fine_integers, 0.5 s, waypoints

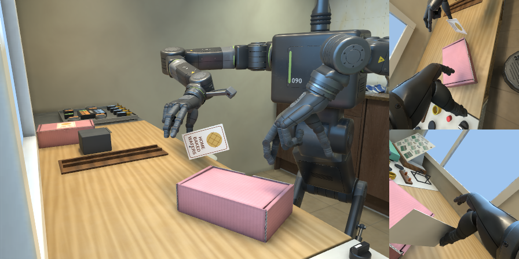R 557 -152 1002, 48 13 -87, 84 22 50, 96, tips 18 -12 122, 24 106 124, 7 106 125, -10 40 66, -21 39 60. L 501 141 1001, -7 16 -98, -39 91 18, 96, tips 15 12 123, 24 -105 125, 7 -106 125, -10 -40 66, -21 -39 60. Base. Camera 1127 376 1223, -74 -62 -24, -64 77 -3
55677,-15186,100210,16829,21955,5879,9600,1786,-1232,12226,2379,10612,12406,650,10621,12527,-975,4019,6606,-2104,3929,5963,50071,14075,100087,6187,-30349,-2699,9600,1471,1199,12271,2365,-10479,12464,662,-10642,12546,-955,-3977,6601,-2094,-3895,5953,0,0,0

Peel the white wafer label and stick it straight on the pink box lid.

55679,-15182,100209,16831,21955,5888,9600,1843,-1282,12226,2364,10528,12428,645,10642,12524,-982,4014,6581,-2074,3933,5970,50074,14079,100087,6189,-30352,-2692,9600,1472,1192,12350,2380,-10626,12489,654,-10606,12547,-961,-3977,6595,-2093,-3917,6000,4,-12,0
